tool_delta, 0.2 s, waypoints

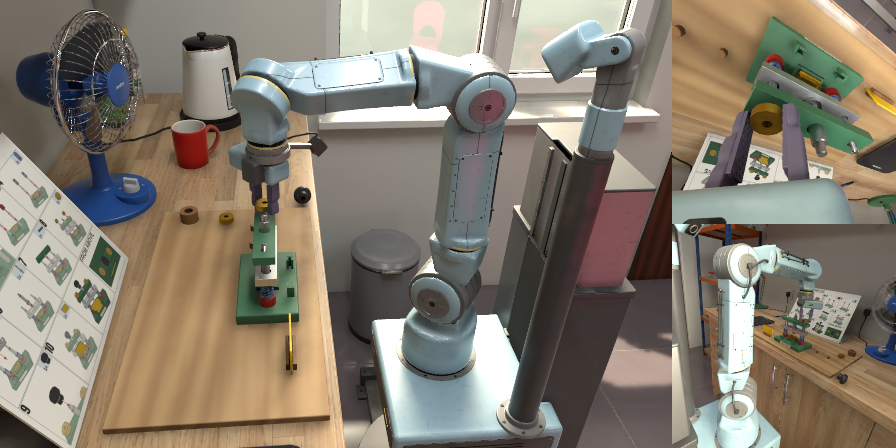R -100 509 837, 0 100 0, 73 0 -68, 29. Base. Camera 664, 1 54 84, 100 -1 0

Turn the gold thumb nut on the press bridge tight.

R495498501500500547491 B500500500
